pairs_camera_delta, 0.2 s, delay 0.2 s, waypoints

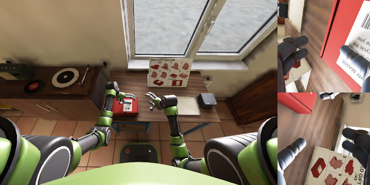R 84 49 821, -54 -27 80, -34 -80 -50, 59, tips 0 -39 146, 12 38 147, -12 38 147. L -59 72 905, 82 33 47, -57 57 60, 52, tips 0 36 146, 12 -33 147, -12 -33 146. Base. Head 0 58. Camera 917, 0 -53 -85

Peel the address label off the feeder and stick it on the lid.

R: position x=-1 y=+0 z=+1 rotation rx=-0.2 ry=+0.2 rz=+0.1 grip=+5 thumb thumb_x=+0 thumb_y=-4 thumb_z=+0 index index_x=+0 index_y=+4 index_z=+0 middle middle_x=+0 middle_y=+4 middle_z=+0 | L: position x=+0 y=-1 z=+5 rotation rx=+0.6 ry=-0.3 rz=-0.9 grip=+14 thumb thumb_x=+0 thumb_y=+12 thumb_z=+0 index index_x=+0 index_y=+0 index_z=+0 middle middle_x=+0 middle_y=+1 middle_z=+0 | base forward=+0 left=+1 turn_left=+0.0 | head pan=-0.5 tilt=+0.2
